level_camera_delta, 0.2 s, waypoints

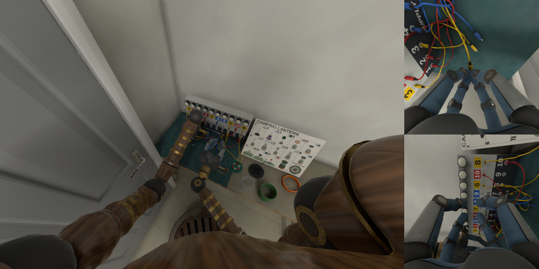R 103 729 449, 44 0 90, -63 71 31, 36, tips 0 -28 179, 28 0 179, 0 28 179, -28 0 179. L -101 802 581, -24 93 28, 39 36 -85, 0, tips 0 9 180, 12 -4 181, 0 -10 180, -9 0 180. Base. Head -10 54. Camera 945, 0 81 58, 100 0 0

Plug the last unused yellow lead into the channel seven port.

R500500500500500500501t500501500i500500500m500499500r500500500 L504483500503517500500t500467475i451503458m500547459r547500459 B500500500 E500500
